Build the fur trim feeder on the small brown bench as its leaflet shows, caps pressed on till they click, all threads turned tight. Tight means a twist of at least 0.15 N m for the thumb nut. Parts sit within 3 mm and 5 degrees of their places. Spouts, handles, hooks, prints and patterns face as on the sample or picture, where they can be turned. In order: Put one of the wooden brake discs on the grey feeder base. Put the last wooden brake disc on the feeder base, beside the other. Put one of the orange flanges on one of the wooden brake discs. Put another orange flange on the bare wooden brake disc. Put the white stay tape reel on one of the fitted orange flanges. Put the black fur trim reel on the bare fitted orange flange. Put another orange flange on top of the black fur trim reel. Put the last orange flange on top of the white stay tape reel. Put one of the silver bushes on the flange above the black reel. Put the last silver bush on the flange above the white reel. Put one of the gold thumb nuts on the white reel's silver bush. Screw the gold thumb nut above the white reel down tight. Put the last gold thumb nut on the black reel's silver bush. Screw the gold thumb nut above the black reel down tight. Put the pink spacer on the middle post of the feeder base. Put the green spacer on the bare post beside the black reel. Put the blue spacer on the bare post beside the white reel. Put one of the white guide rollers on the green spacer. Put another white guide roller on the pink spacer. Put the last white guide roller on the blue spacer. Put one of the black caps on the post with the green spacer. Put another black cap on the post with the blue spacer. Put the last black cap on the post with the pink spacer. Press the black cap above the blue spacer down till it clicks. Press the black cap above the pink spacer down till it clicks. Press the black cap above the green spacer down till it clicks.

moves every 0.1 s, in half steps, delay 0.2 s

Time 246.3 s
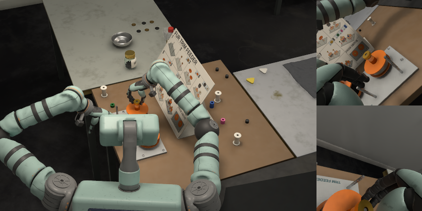C543 R478827611500600500408501540022t512522604i517556605m503557605e545813555 L448823568500600500408500460081t513511603i518411604m504411606e361797531

R501496497500538500500t502513496i499490497m500495498
R502496499500538500500t502516495i499488496m500494498
R504496498500538500500t502514496i499490497m500495498
R503496496500538500500t501513497m500496499
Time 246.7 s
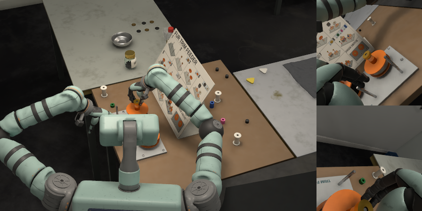C543 R478827611500600500423500564021t512522604i518556605m503557605e549812554 L448823568500600500408500460081t513511603i518411604m504411606e361797531

R503496496500536500500t501515495i499489496m500495498
R504496498500536500500t502517495i499487496m501494498
R504496498502538499500t502519493i499486495
R504496498502538499500t502519494
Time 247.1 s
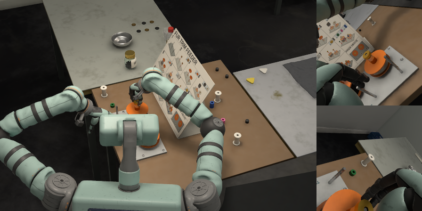C543 R478827611500600500445500583021t512522604i518556605m503557605e550809554 L448823568500600500408500460081t513511603i518411604m504411606e361797531

R504496498500538500500
R504496498500538500500m500493498
R504496498500538500500
R504496498500538500500
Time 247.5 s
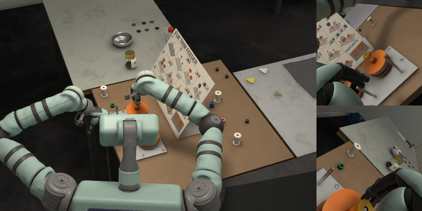C543 R478827611500600501470499596021t512523604i518556605m504557605e548805554 L448823568500600500408500460081t513511603i518411604m504411606e362797531

R504496498500538500500
R504496498499538498500
R504496498499538498500
R505496497500538500500
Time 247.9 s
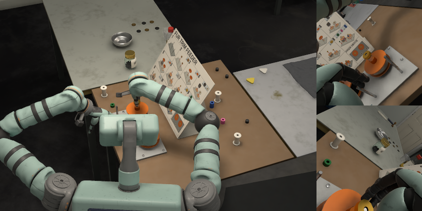C543 R478828611500600501499499600021t511522604i518555605m503557605e544801554 L448823568500600500408500460081t513511603i518411604m504411606e362797531

R505496497500538500500
R505496497500538500500t505519494
R505496497500538500500
R505496497500538500500
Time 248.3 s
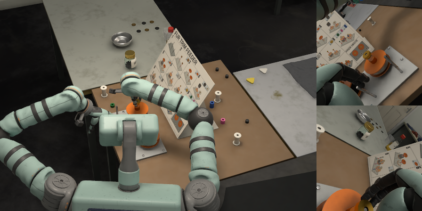C543 R478828611500600500527500596021t510522604i518555605m503557605e537797554 L448823568500600500408500460081t513511603i518411604m504411606e362797531

R504496495500538500500
R504496495500540500500t507520494
R504496495500536500500
R504494495499522498500
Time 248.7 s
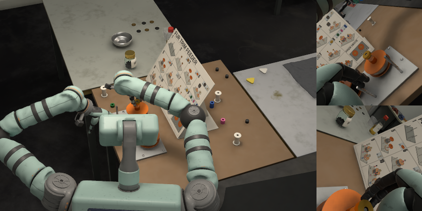C543 R478828612500600501553500585021t510522604i519555605m503556605e530793553 L448823568500600500408500460081t513511603i518411604m504411606e362797531

hold
Rt509520493
hold
R504496495500504500500
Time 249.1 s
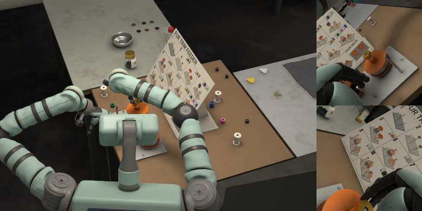C543 R478827612501600500567499575021t509522604i519555605m503556605e525791552 L448823568500600500408500460081t513511603i518411604m504411606e362797531

R506496495500516500500
R506496495498526501500
R503496494498532501500
R502496495500530500500t509521493m500495498
